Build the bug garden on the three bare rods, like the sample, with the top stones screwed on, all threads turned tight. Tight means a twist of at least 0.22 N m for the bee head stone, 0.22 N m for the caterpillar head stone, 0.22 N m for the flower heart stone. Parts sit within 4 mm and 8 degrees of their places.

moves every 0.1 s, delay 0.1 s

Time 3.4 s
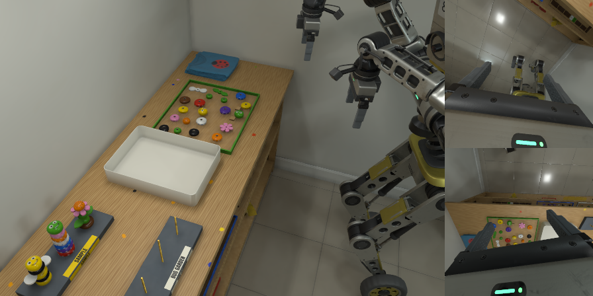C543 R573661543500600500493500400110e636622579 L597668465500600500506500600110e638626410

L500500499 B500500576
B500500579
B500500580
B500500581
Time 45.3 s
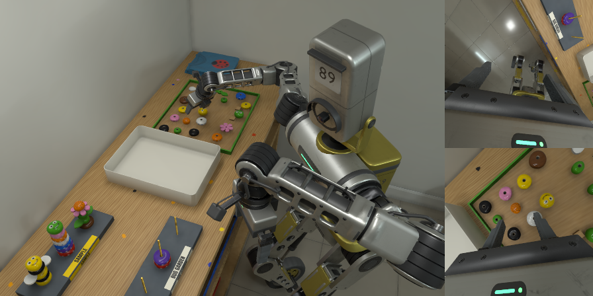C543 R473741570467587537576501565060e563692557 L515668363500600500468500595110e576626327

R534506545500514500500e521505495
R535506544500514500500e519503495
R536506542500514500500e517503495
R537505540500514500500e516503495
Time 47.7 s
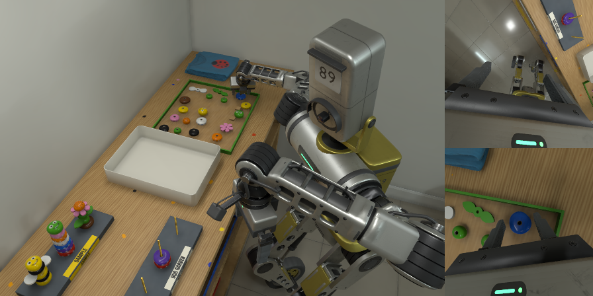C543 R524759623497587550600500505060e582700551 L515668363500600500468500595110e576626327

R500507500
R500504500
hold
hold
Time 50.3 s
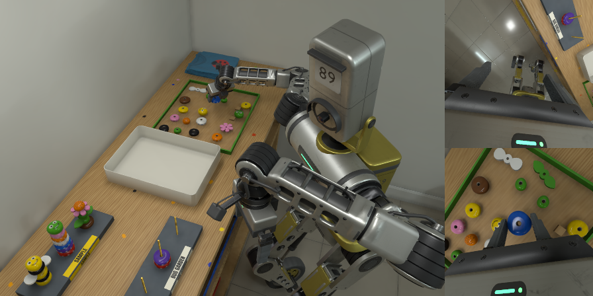C543 R491748595476586544587500549048e575696554 L515668363500600500468500595110e576626327

R466492457499484500500e483496505
R466492456500484500500e481495505
R468493455500483500500e480496504
R470492454500483500500
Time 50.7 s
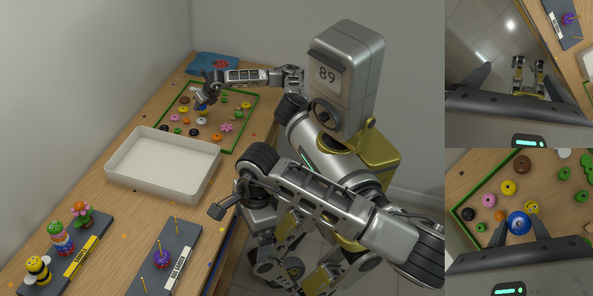C543 R476745576466587536572500569048e567694556 L515668363500600500468500595110e576626327

R472492453500484500500
R473493452499484500500
R475493451499484500500e475493502
R477492450500484501500e473494500
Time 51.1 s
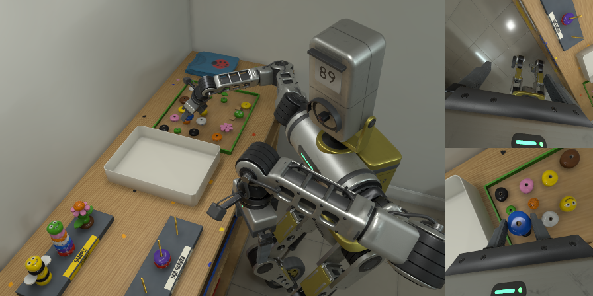C543 R463742555458587526552500585048e556690558 L515668363500600500468500595110e576626327

R479492449500484501500
R480492448500484500500
R482493448500483500500
R484493447499483500500
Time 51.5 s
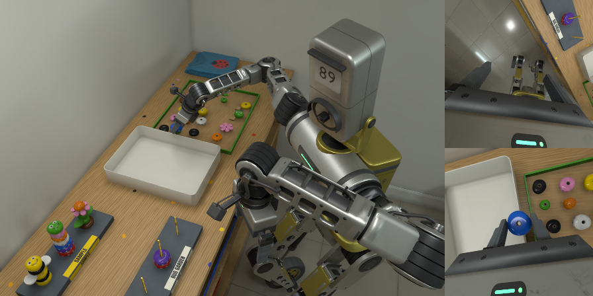C543 R454738533452587516530499595048e544686558 L515668363500600500468500595110e576626327

R486492447499484500500
R488492446500484500500
R490492446500484500500
R491492446500483500500
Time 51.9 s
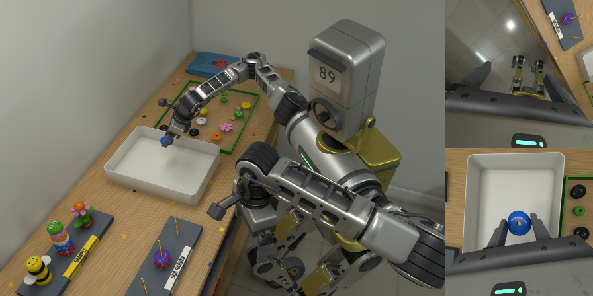C543 R447735509450587503505500600048e529679554 L515668363500600500468500595110e576626327

R493492446500483500500e468483482
R495492445499483500500
R497492445499484500500
R500493445500483500500
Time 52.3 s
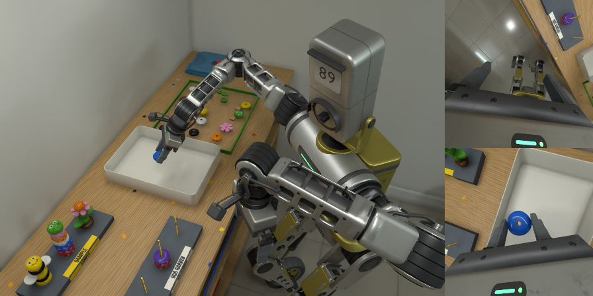C543 R444732485451587490480500598048e515672547 L515668363500600500468500595110e576626327

R501492445500483500500
R503492446499483500500e474484472
R505491445499483500500
R507491446500482501500
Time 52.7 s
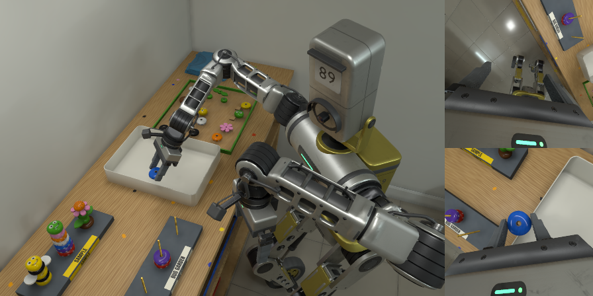C543 R445729461456587478456500590048e502666535 L515668363500600500468500595110e576626327

R510492446500482500500
R511492446499482500500
R513492447500482500500e483492468
R515492448500482500500e485491466
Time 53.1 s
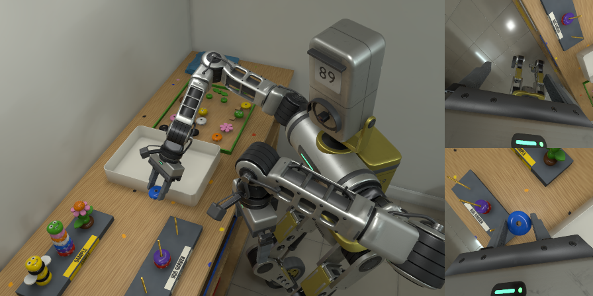C543 R449725437463587467433500574048e492662522 L515668363500600500468500595110e576626327

R517492449499482500500e487494466
R517494453499483500500e489497468
R514498463500486500500
R510503474500490500500
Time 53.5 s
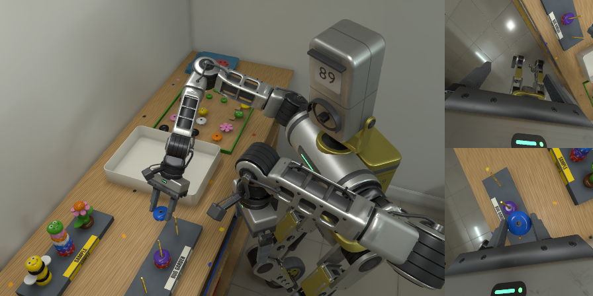C543 R456722414473587458416500554048e486659506 L515668363500600500468500595110e576626327

R505506487
R502506496
hold
R500501500500499500500
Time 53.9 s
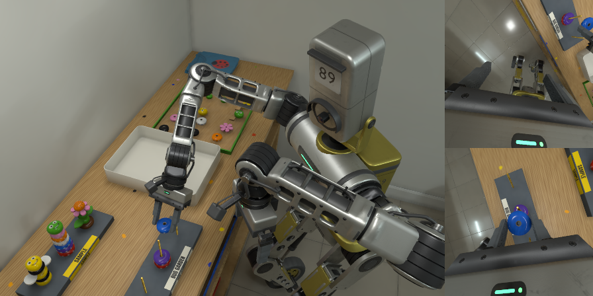C543 R459724407477587456411500546048e485661501 L515668363500600500468500595110e576626327

hold
hold
R500500501
hold
hold
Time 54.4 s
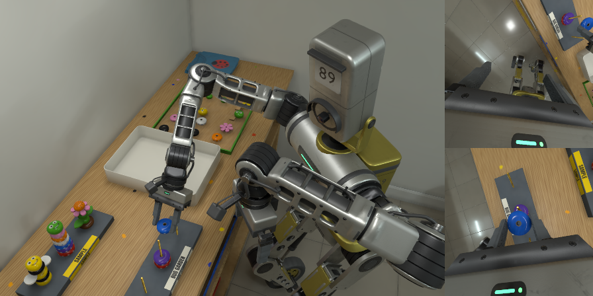C543 R459724407478587455411500545048e485661501 L515668363500600500468500595110e576626327

hold
R497500495
R494501490
R492502486
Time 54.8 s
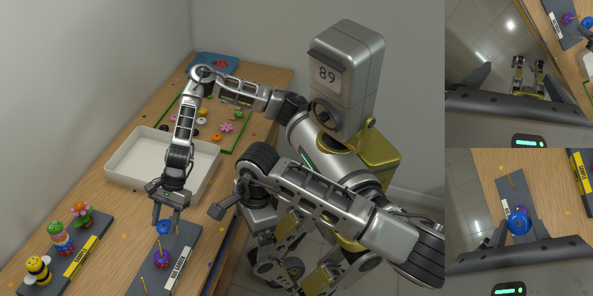C543 R458724406478587455411500545048e484661500 L515668363500600500468500595110e576626327

R491503484
R493504487
R495504491
R497504496
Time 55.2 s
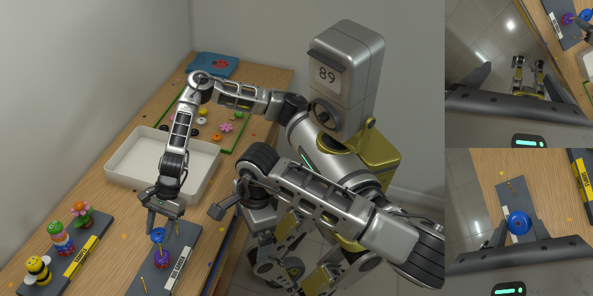C543 R454726400478587456411500545048e483663494 L515668363500600500468500595110e576626327

R499504498
R500504500
R500504500
R500504500
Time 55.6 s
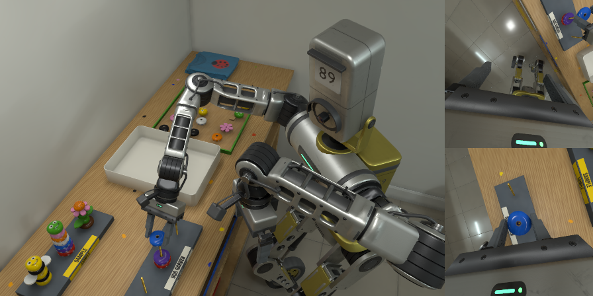C543 R454728399478587456411500545048e482664492 L515668363500600500468500595110e576626327

R500505500
R500510500
R500515500
R500522500
